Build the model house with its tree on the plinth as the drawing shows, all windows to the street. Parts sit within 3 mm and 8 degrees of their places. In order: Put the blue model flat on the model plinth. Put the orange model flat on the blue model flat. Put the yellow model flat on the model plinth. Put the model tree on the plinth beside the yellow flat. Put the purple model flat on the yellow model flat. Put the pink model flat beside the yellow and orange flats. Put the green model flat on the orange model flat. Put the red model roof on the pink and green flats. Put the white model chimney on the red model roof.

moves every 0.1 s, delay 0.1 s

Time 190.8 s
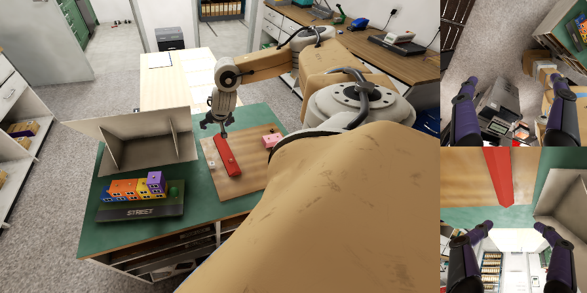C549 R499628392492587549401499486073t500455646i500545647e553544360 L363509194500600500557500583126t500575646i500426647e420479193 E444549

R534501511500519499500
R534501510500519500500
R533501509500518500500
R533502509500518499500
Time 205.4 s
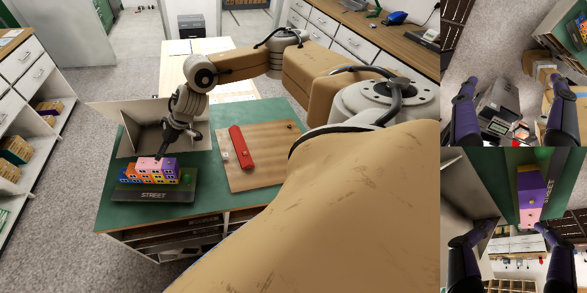C551 R457621350451586511477500403073t500455646i500545646e545548357 L360508209500600500565500576126t500575646i500426647e417478202 E450551

R550494515500513499500e542489498
R551495514500513500500
R551497513500512500500
R551498512500512499500
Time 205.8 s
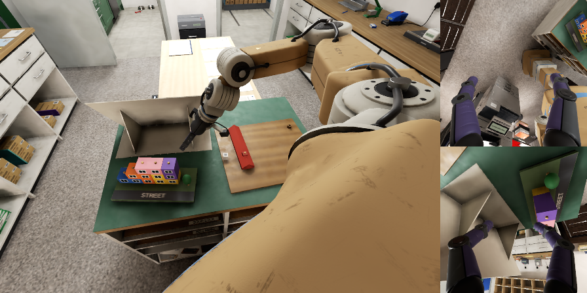C551 R478619358454586521458500409073t500455646i500545646e565544354 L360508209500600500565500576126t500575646i500426647e417478202 E450551

R552498512500512499500
R552499511500512500500
R552500510500512500500
R552500509500512500500
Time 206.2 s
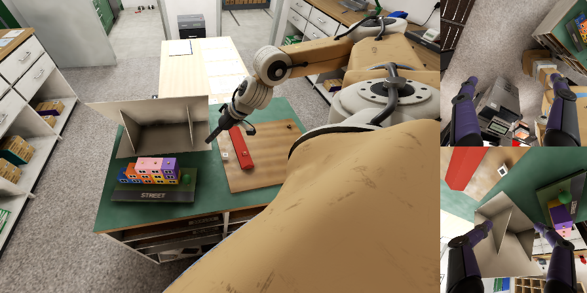C551 R501619363459586529443500418073t500455646i500545646e584540345 L360508209500600500565500576126t500575646i500426647e417478202 E450551

R553500509500512500500
R552501508500511500500
R552502507500511500500e530489468
R552503507500512500500e526491467
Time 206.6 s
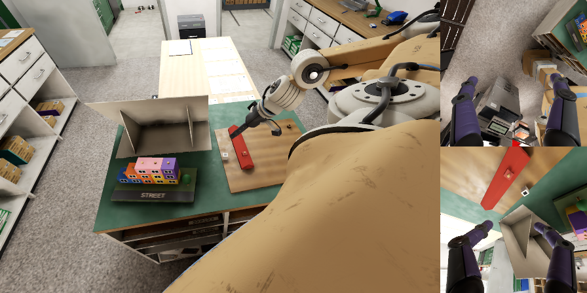C551 R523620368464587535429500429073t500455646i500545646e599533331 L359508209500600500565500576126t500575646i500426647e416478203 E450551

R552504506500512500500e522490468
R552505505501511499500e518490470
R552505505501511499500e515492472
R552506504500512500500
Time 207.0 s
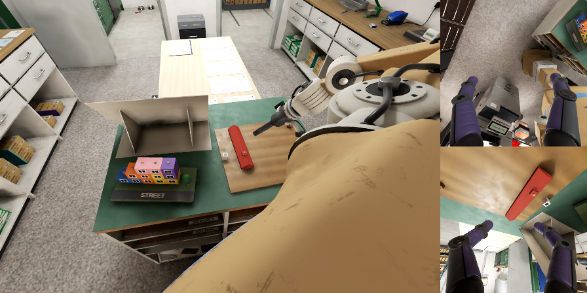C551 R546622371471587541418500443073t500455646i500545646e607529318 L359508209500600500565500576126t500575646i500426647e416478203 E450551

R553507504500512500500
R553508503500512500500
R551510501501511500500
R551511500501511500500e506504483
